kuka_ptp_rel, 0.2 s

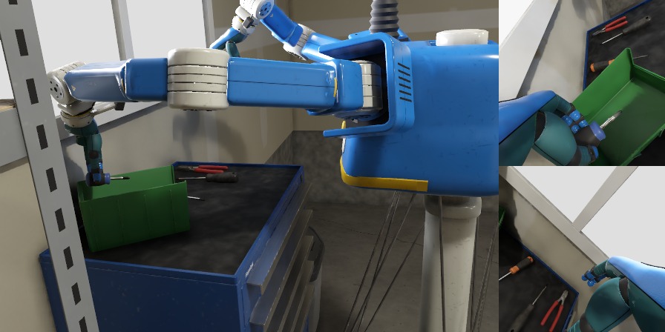R joints 85 61 -43 121 -103 104 -107, 497 -110 319, 0 0 -100, 100 0 0, 96, tips 15 -12 123, 21 106 124, 4 106 125. L joints 85 71 -81 73 115 -68 -35, 642 328 159, -15 19 -97, -61 75 24, 27, tips 14 -26 124, 20 -68 125, 4 -68 125. Torso joints 688. Camera -4 1090 461, 33 -89 -31, -94 -33 -7

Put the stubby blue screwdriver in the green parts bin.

R: PTP_REL {A1 0.05, A2 0.00, A3 0.02, A4 0.03, A5 0.04, A6 0.05, A7 0.04}
L: PTP_REL {A1 -1.65, A2 -1.38, A3 -2.74, A4 -0.26, A5 -0.10, A6 3.03, A7 -1.41}
L: GRIP(12.2)
